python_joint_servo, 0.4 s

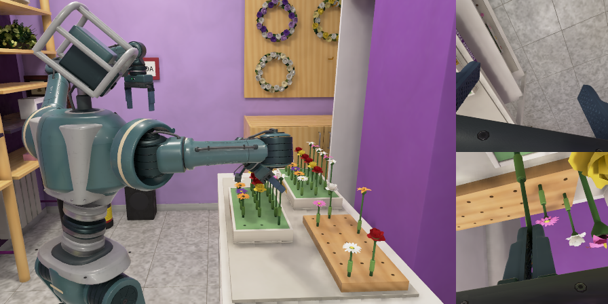R joints 95 58 -107 112 45 -94 112, 504 -377 201, 41 -58 -70, 81 58 -1, 4. L joints 140 39 -104 100 131 -102 60, 373 164 465, 0 0 -100, 0 100 0, 110. Torso joints 492. Base. Camera -521 -838 639, 80 54 -26, 55 -83 0
right.servo_j([1.658, 1.004, -1.875, 1.948, 0.792, -1.635, 1.953])
right.gripper.move(0.004)
left.servo_j([2.448, 0.681, -1.821, 1.742, 2.286, -1.776, 1.050])
left.gripper.move(0.110)
torso.move(0.492)
base.move(0.000, 0.000, 0.000)

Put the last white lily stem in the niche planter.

right.servo_j([1.617, 0.986, -1.943, 1.924, 0.739, -1.568, 2.013])
right.gripper.move(0.000)
left.servo_j([2.448, 0.677, -1.821, 1.738, 2.287, -1.778, 1.050])
torso.move(0.491)
